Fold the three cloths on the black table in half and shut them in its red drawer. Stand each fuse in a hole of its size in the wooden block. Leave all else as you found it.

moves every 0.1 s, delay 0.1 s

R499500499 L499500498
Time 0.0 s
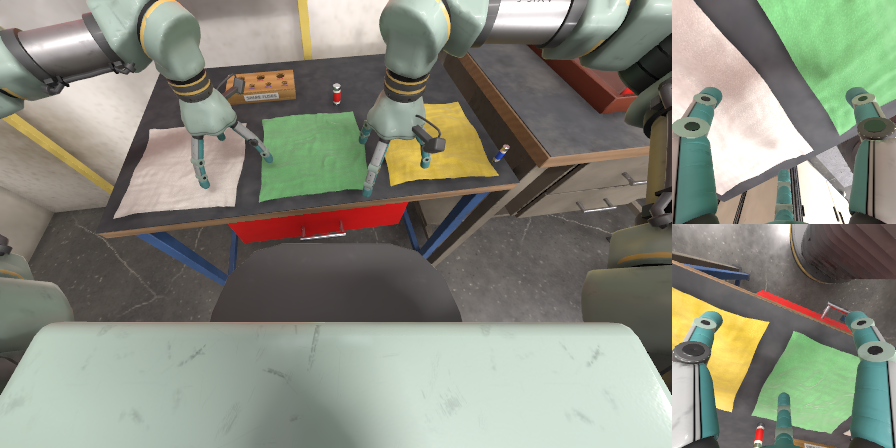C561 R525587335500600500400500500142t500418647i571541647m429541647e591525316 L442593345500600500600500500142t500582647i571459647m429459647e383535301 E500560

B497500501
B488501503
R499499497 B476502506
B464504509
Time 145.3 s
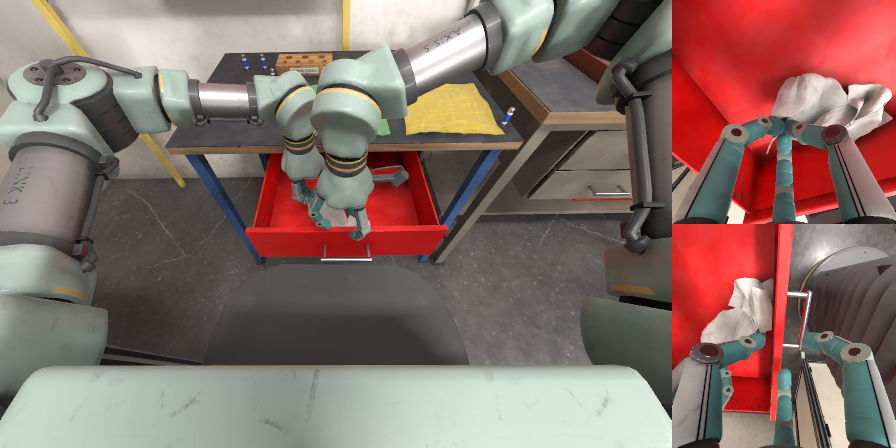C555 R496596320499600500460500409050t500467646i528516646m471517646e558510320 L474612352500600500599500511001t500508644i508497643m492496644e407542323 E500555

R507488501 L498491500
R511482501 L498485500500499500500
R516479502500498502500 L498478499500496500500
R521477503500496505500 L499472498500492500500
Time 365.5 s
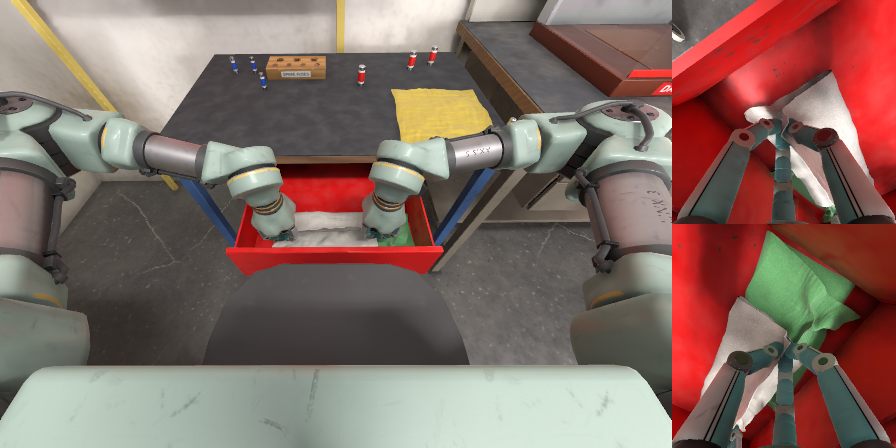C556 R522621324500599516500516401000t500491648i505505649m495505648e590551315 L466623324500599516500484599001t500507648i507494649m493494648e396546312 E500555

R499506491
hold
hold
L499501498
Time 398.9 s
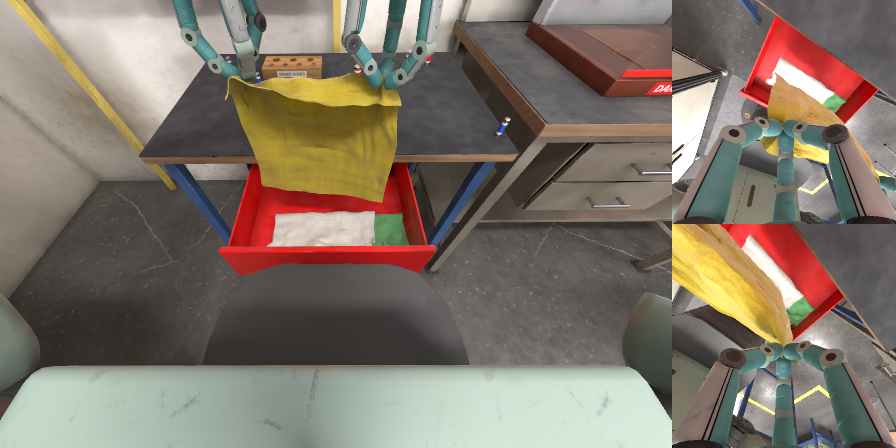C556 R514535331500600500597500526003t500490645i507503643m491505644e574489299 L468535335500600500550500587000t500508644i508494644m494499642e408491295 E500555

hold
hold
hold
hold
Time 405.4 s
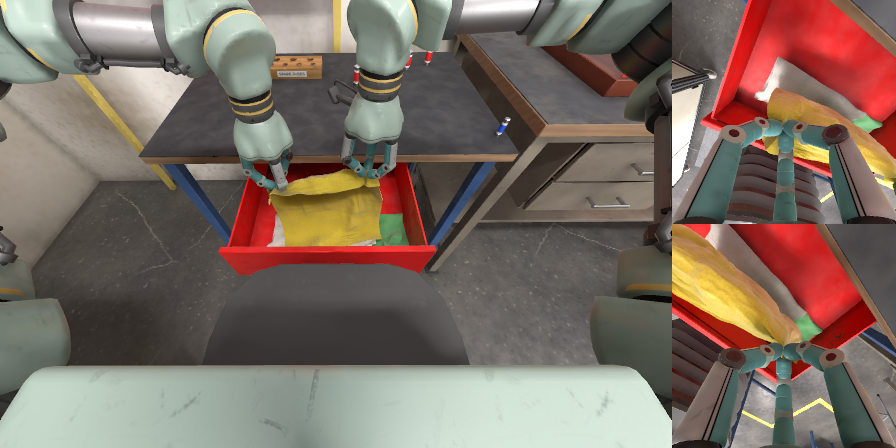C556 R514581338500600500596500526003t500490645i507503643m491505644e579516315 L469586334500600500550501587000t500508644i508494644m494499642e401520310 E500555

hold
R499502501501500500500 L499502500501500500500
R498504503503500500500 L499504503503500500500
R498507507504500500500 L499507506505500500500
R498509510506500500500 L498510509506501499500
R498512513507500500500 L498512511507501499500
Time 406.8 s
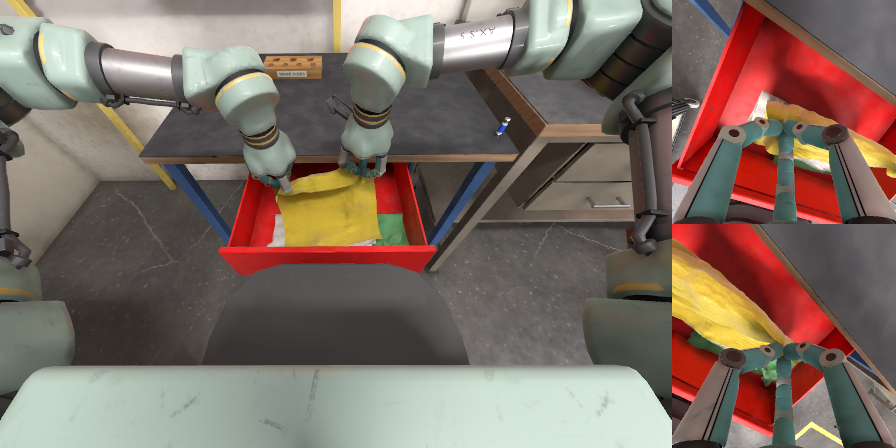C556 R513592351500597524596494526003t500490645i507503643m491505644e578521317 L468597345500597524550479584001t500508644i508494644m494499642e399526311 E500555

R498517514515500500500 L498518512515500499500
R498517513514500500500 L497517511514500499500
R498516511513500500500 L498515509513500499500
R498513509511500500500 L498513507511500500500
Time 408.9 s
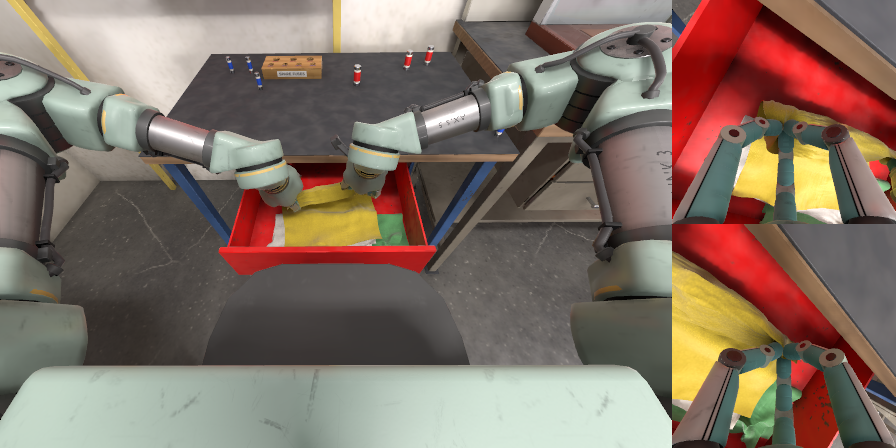C557 R517612354500588547597488523003t500490645i507503643m491505644e580534319 L472615347500588547549459577001t500508644i508494644m494499642e405538313 E500555

R503508481487500500500 L503505482487500500500
R503506479486500500500 L503504481486500500500
R503505479486500500500 L503503481486500500500
R503504478486500500500 L503503481486500500500
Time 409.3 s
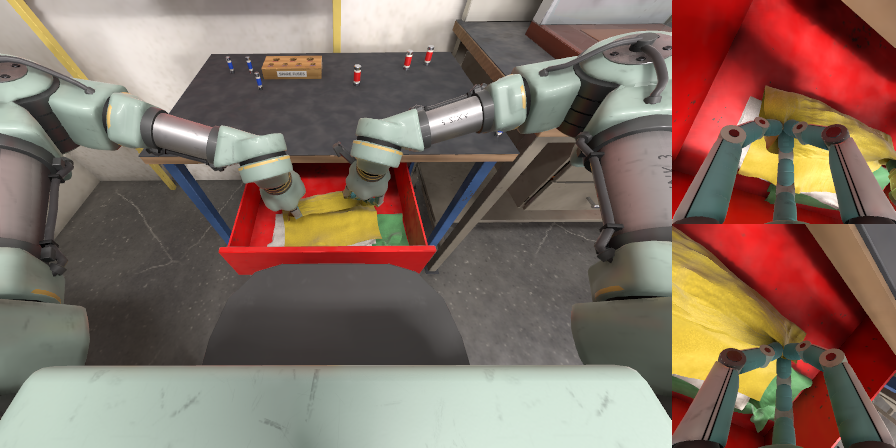C556 R516615350500594534597491524003t500490645i507503643m491505644e580535321 L470616344500594534550470581001t500508644i508494644m494499642e403538316 E500555

R502504478486500500500 L503503481486500500500
R502504478486500500500 L503504482487500500500
R502505478487500500500 L503505483487500500500
R502506478488500500500 L502506484488500500500
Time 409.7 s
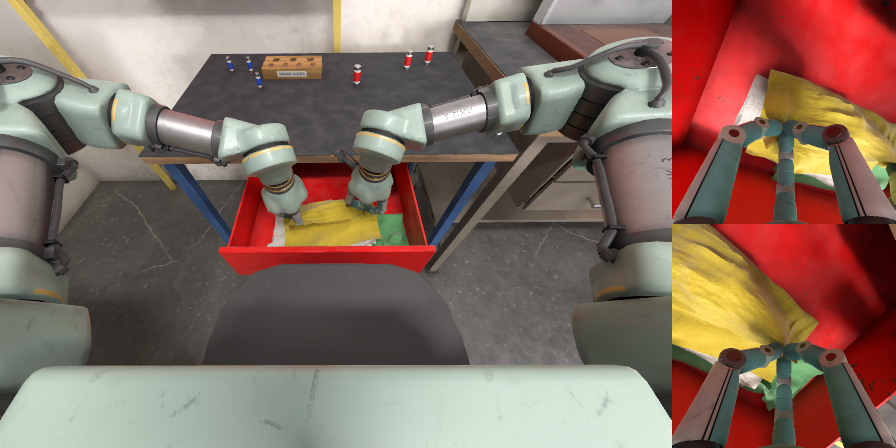C556 R517616343500598520597495525003t500490645i507503643m491505644e581536320 L472618338500598520550483585000t500508644i508494644m494499642e403539317 E500555

R502506479489500500500 L502506484488500500500
R502506480489500500500 L502505485489500500500
R502505481490500500500 L502505486490500500500
R501504485492500499500 L501504489492500500500
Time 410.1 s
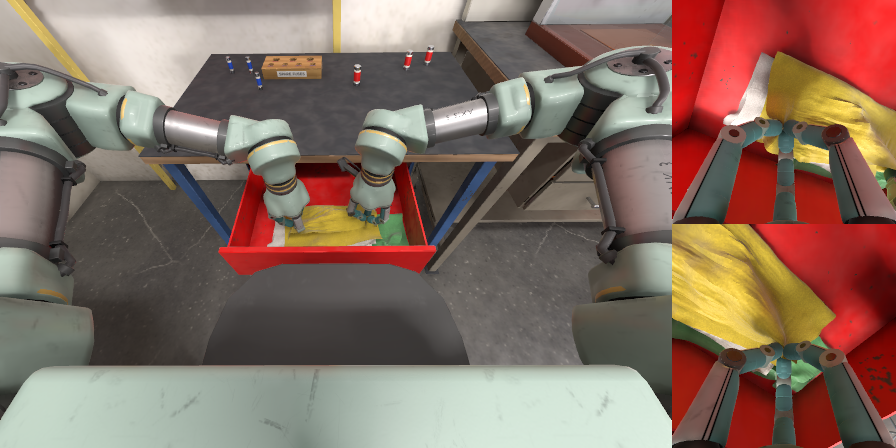C557 R520619335500600507597498526003t500490645i507503643m491505644e585538319 L475620331500600507549494587000t500508644i508494644m494499642e407541315 E500555

R501503488494500499500 L501504491494500500500
hold
R499501495498500500500
R499500497
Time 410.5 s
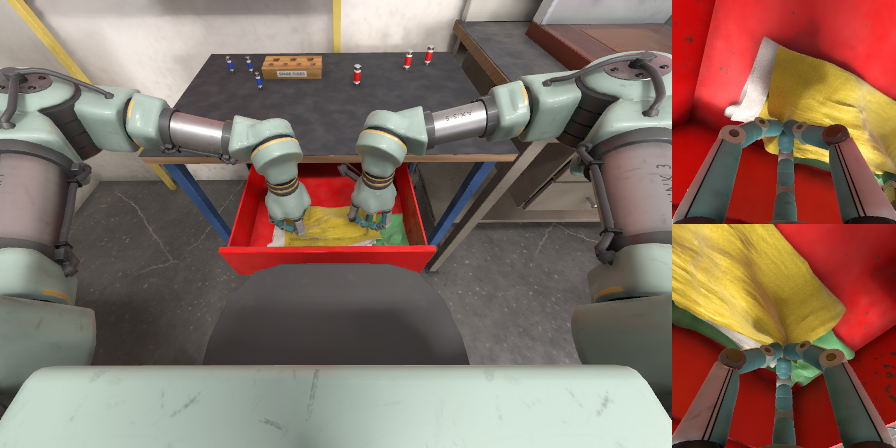C557 R521620331500600501596499526003t500490645i507503643m491505644e585540319 L476621328500600500549500587000t500508644i508494644m494499642e408543315 E500555

hold
hold
R499497501502500500500 L498498501501500500500
R498494504504500500500 L498495503502500500500
R498490509507500500500 L497492507504500499500
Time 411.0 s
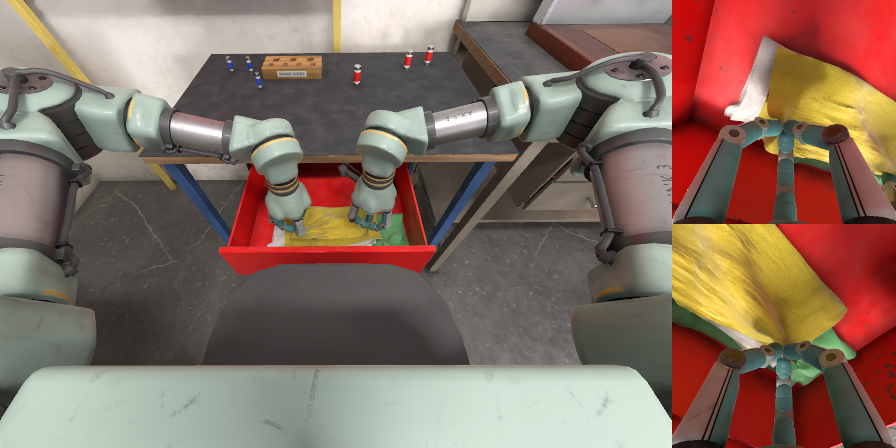C557 R521620331500600501597500526003t500490645i507503643m491505644e586540319 L476621328499600501549500587000t500508644i508494644m494499642e408543315 E500555

R497488512509500500500 L497490510505500499500
R497486515512500500500 L497489513507500499500
R496486517513500500500 L497488515508500500500
R496487519515499500500 L496489517509500500500
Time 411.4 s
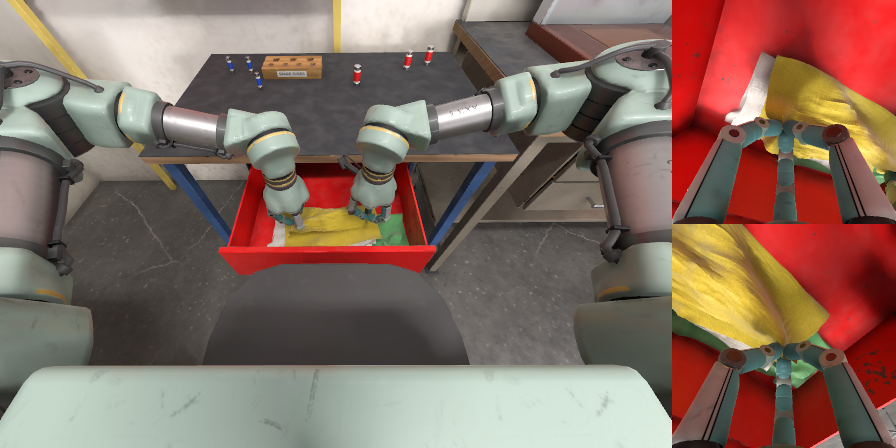C556 R518615337500599511597497525003t500490645i507503643m491505644e583536320 L472618334500600506550494586000t500508644i508494644m494499642e404540317 E500555

R496489519516499500500 L496490517509500500500
R496492519517500499500 L495492517510500500500
R495494518518500499500 L495492517512500500500
R495495519520500500500 L495494517513500500500
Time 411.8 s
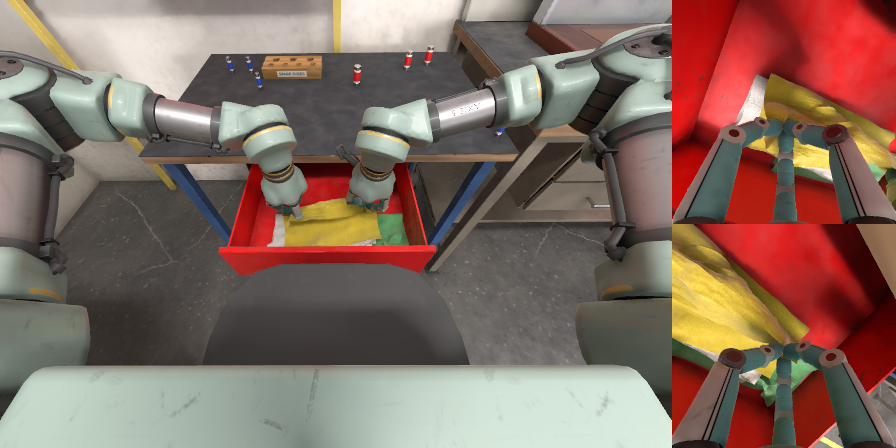C556 R517612344500596528597493525003t500490645i507503643m491505644e582533320 L471614340500599516550486585000t500508644i508494644m494499642e403538316 E500555

R495496518520500500500 L495495517513500500500
R495497518521500500500 L496496517513500500500
R495498519520500500500 L496497518513500500500
R494500520520500500500 L496499518514500500500
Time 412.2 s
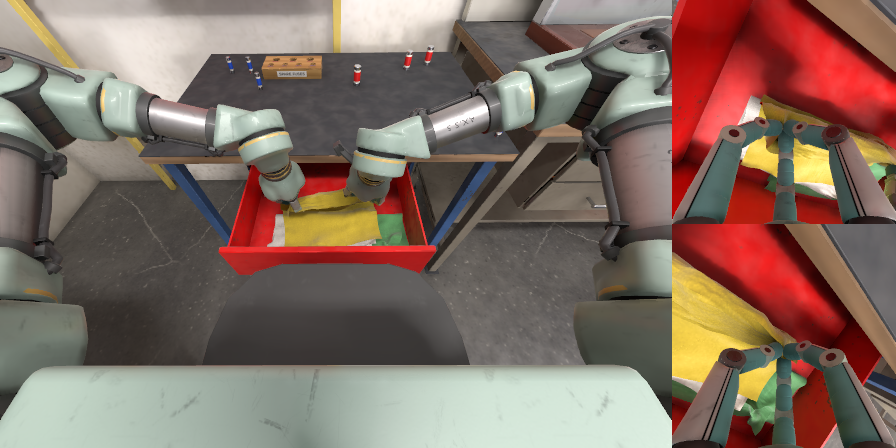C556 R516611351500587549597487523003t500490645i507503643m491505644e579532320 L470613347500595530550474583001t500508644i508494644m494499642e402536316 E500555

R494503520519500500500 L496501518515500500500e507503504
R494506518518500500500e487507505 L496504516515500500500e506505504
R493508517517499500500e468482503 L497506515515500500500e507508506
R493509513514499500500e447459500 L497507512513500500500e507510504
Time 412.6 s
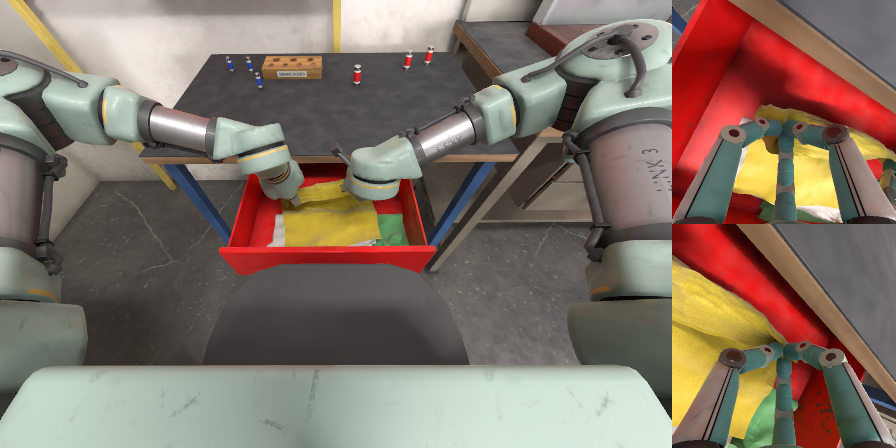C556 R514612359500576565597483520003t500490645i507503643m491505644e575533322 L469613353500589545550461577000t500508644i508494644m494499642e402536316 E500555

R496507511511500500500e434447494 L498506509510500499500
R500503507e451462493
R503500504503501500500e475481495
Re495495498
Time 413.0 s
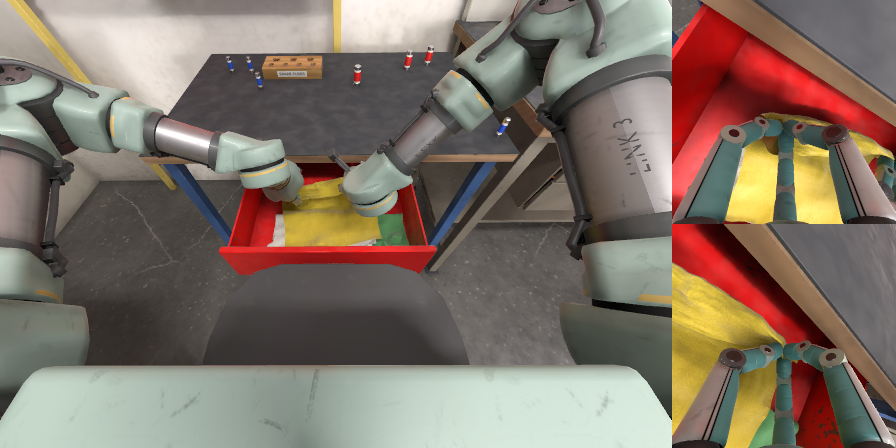C556 R513614362500567574596481518003t500490645i507503643m491505644e556518321 L469615357501584554550453573000t500508644i508494644m494499642e403538316 E500555

hold
R499500499 L499500499
hold
hold
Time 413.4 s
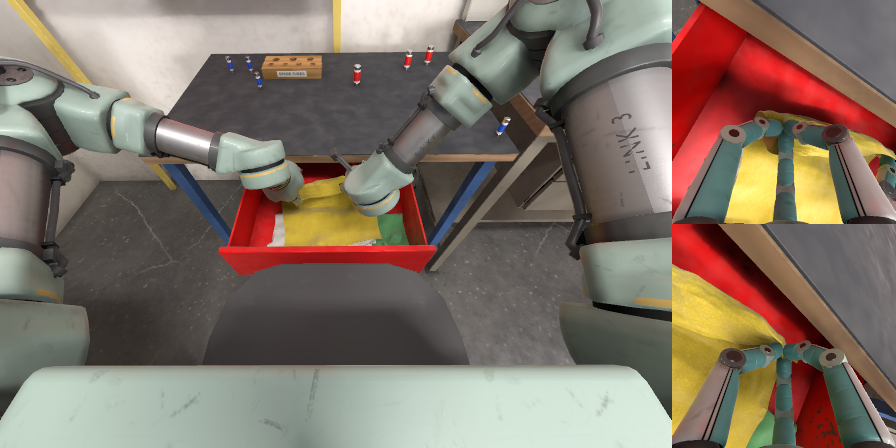C557 R516614361499567574596481518003t500490645i507503643m491505644e555516318 L471615355500584554549453573000t500508644i508494644m494499642e405539313 E500555

hold
R499502497498500500500 L499502497499500500500
R500505494496500500500e516511504 L499503494498500501500
R500507490493500500500e524515505 L500505491496500501500
R501507487490500500500e531518505 L501506487494500501500
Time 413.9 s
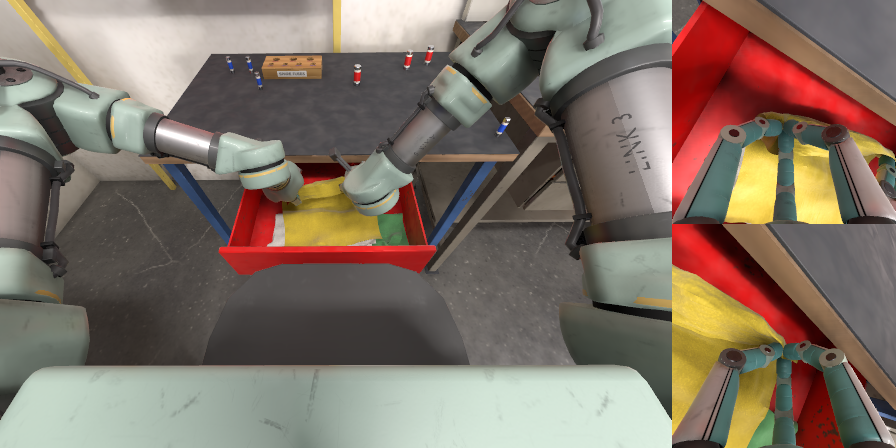C557 R516615360499568573596481518003t500490645i507503643m491505644e556517318 L471616354500585553549453574000t500508644i508494644m494499642e405539313 E500555

R502505484487500500500e533516503 L501505484491500500500
R502502482484500500500e531509500 L502504482488500500500
R502500480482500500500 L502502481486500500500
R502499479481500500500 L503502480485500500500
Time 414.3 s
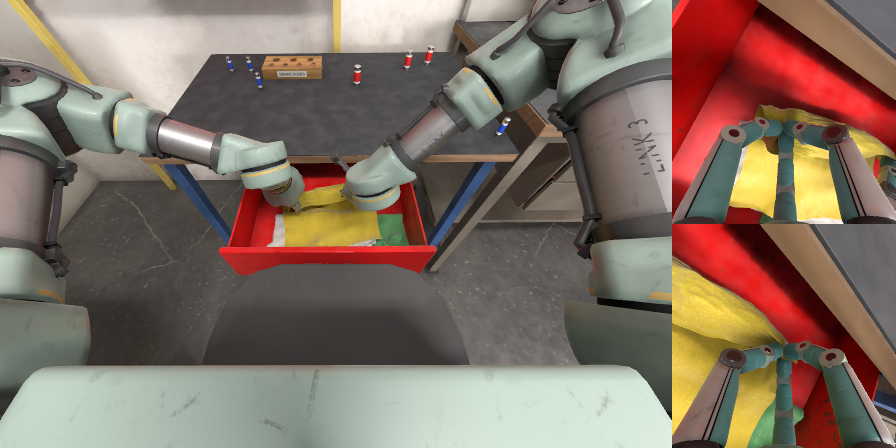C556 R514617358500577564597483520003t500490645i507503643m491505644e561519320 L469617352500589546550460577000t500508644i508494644m494499642e403539316 E500555

R503499478481500500500 L503501479485500500500
R503499478482500500500e523503497 L503501479486500500500
R503499477482500500500e525509498 L503502479486500500500
R503500477481500500500 L503503479486500500500
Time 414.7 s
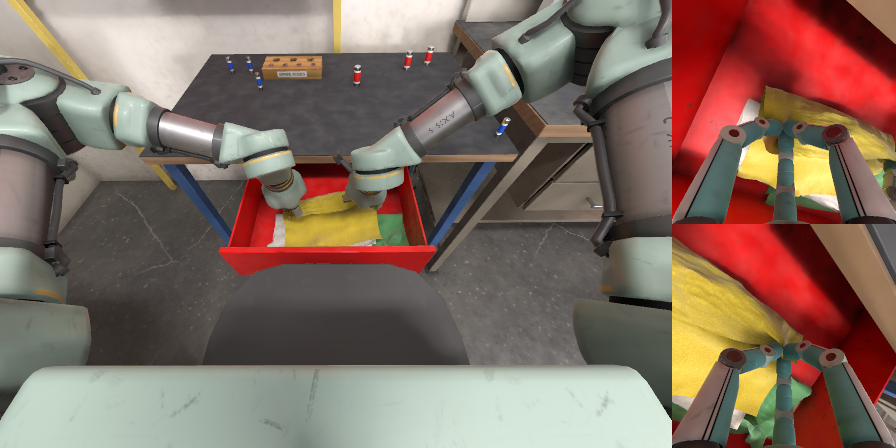C556 R516617351500589546597488523003t500490645i507503643m491505644e566517319 L470618345500595531550473582000t500508644i508494644m494499642e403539317 E500555

R503502477481500500500 L503503479487500500500
R503503477482500500500 L502504480488500500500
R502504477482500500500 L502505479489500500500
R502505477482500500500 L502506479489500500500
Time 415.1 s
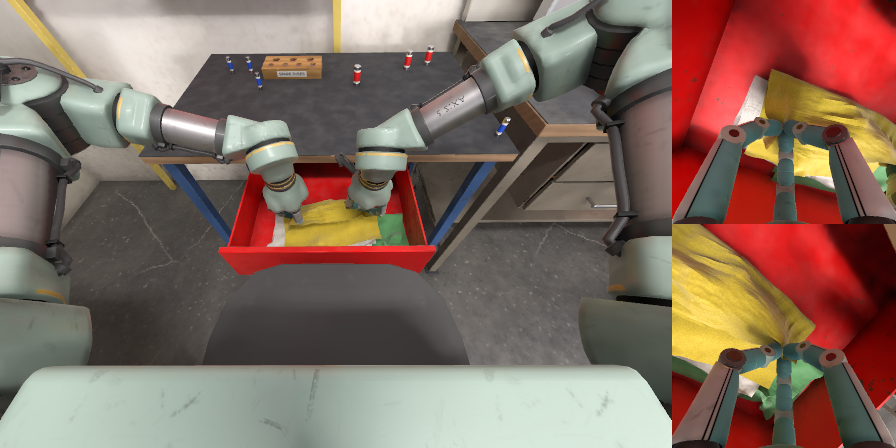C556 R517617343500596528597492525003t500490645i507503643m491505644e571518318 L472619339499599517550486585000t500508644i508494644m494499642e404539317 E500555

R502506478483500500500 L502506480490500500500
R502507480485500500500 L502506482491500499500
R501507483487500500500 L502505485493500499500
R500505487490500500500 L501504488494500500500
